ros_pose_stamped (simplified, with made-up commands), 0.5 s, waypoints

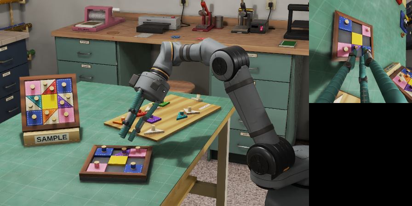R 587 153 73, 26 64 -72, 26 67 69, 24. Camera 7 1317 641, 36 -87 -34, -93 -38 -2
pose: {position: {x: 0.5870, y: 0.1526, z: 0.0729}, orientation: {x: 0.174, y: 0.911, z: 0.366, w: 0.073}}
gripper: {position: 0.0236}

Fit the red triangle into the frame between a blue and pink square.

pose: {position: {x: 0.6260, y: -0.0447, z: 0.0762}, orientation: {x: 0.276, y: 0.880, z: 0.368, w: 0.115}}
gripper: {position: 0.0262}
